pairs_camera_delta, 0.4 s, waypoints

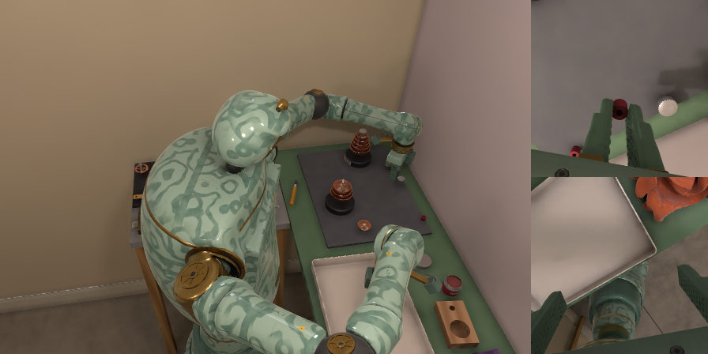R 252 283 1011, 0 72 69, -19 68 -71, 110. L 434 -6 1538, 1 72 70, 55 -59 59, 15. Base. Camera 1168, 0 -72 -69

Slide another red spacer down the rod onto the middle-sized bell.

R: position x=+0 y=+0 z=+0 rotation rx=+0.0 ry=+0.1 rz=+0.0 | L: position x=-145 y=-16 z=-70 rotation rx=-0.2 ry=-9.8 rz=-8.6 grip=-4 | base forward=+0 left=+0 turn_left=+0.0
